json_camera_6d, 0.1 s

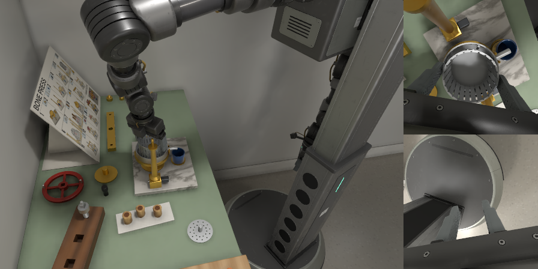R 465 154 1451, -26 79 55, 41 -43 81, 40. L -170 24 997, 4 61 79, 88 35 -31, 94. Base. Camera 1572, 6 -75 -66
{"right": {"position": [0.465, 0.154, 1.451], "rotation": [-0.874, -0.438, 0.210, 0.407, -0.426, 0.808], "gripper": 0.040}, "left": {"position": [-0.170, 0.024, 0.997], "rotation": [0.470, -0.711, 0.523, 0.882, 0.354, -0.312], "gripper": 0.094}, "base": [0.000, 0.000, 0.000]}

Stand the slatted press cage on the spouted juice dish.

{"right": {"position": [0.465, 0.154, 1.451], "rotation": [-0.874, -0.438, 0.210, 0.407, -0.426, 0.808], "gripper": 0.040}, "left": {"position": [-0.170, 0.024, 0.997], "rotation": [0.470, -0.711, 0.522, 0.882, 0.355, -0.311], "gripper": 0.098}, "base": [0.000, 0.000, 0.000]}
